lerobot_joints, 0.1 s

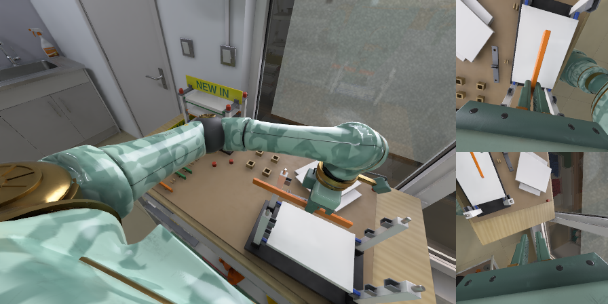R joints 95 59 -65 120 -141 125 103, 445 -272 433, 42 0 -91, 91 2 42, 16. L joints 74 9 -76 97 119 -130 44, 394 -14 233, 0 1 -100, -100 -7 0, 7. Torso joints 451. Base. Head 34 45. Camera 100 46 641, 58 40 -71, 57 -82 0
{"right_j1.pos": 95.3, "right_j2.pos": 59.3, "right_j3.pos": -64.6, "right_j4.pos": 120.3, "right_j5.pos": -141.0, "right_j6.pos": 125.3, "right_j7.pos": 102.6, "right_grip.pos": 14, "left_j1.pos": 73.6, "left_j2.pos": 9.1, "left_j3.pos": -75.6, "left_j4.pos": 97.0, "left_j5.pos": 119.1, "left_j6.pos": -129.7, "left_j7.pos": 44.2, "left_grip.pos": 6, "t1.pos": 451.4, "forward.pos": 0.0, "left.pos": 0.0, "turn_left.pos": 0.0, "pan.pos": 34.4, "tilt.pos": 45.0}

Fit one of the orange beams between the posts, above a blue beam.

{"right_j1.pos": 95.3, "right_j2.pos": 59.3, "right_j3.pos": -64.5, "right_j4.pos": 120.3, "right_j5.pos": -140.9, "right_j6.pos": 125.3, "right_j7.pos": 102.6, "right_grip.pos": 14, "left_j1.pos": 73.4, "left_j2.pos": 0.5, "left_j3.pos": -74.4, "left_j4.pos": 84.5, "left_j5.pos": 114.5, "left_j6.pos": -128.1, "left_j7.pos": 38.7, "left_grip.pos": 0, "t1.pos": 451.4, "forward.pos": 0.0, "left.pos": -0.1, "turn_left.pos": 0.0, "pan.pos": 34.4, "tilt.pos": 45.0}
